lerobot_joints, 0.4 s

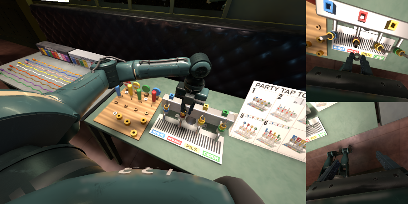R joints 9 111 12 121 -61 97 -147, 309 -368 384, 0 0 -100, 0 -100 0, 110. L joints 74 29 -75 95 77 -98 70, 470 104 189, 0 0 -100, 11 -99 0, 22. Torso joints 436. Base. Head 32 45. Camera 99 43 587, 60 37 -71, 52 -85 0
{"right_j1.pos": 8.8, "right_j2.pos": 110.9, "right_j3.pos": 12.4, "right_j4.pos": 121.1, "right_j5.pos": -61.0, "right_j6.pos": 96.7, "right_j7.pos": -146.5, "right_grip.pos": 100, "left_j1.pos": 74.3, "left_j2.pos": 28.9, "left_j3.pos": -75.5, "left_j4.pos": 95.4, "left_j5.pos": 76.9, "left_j6.pos": -98.0, "left_j7.pos": 70.2, "left_grip.pos": 20, "t1.pos": 436.3, "forward.pos": 0.0, "left.pos": 0.0, "turn_left.pos": 0.0, "pan.pos": 31.6, "tilt.pos": 45.0}

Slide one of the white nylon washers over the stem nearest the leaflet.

{"right_j1.pos": 8.9, "right_j2.pos": 110.8, "right_j3.pos": 12.3, "right_j4.pos": 121.2, "right_j5.pos": -61.2, "right_j6.pos": 96.7, "right_j7.pos": -146.5, "right_grip.pos": 100, "left_j1.pos": 79.1, "left_j2.pos": 10.2, "left_j3.pos": -75.5, "left_j4.pos": 77.5, "left_j5.pos": 76.5, "left_j6.pos": -99.7, "left_j7.pos": 71.0, "left_grip.pos": 14, "t1.pos": 436.9, "forward.pos": -0.1, "left.pos": 0.0, "turn_left.pos": 0.0, "pan.pos": 31.5, "tilt.pos": 45.0}
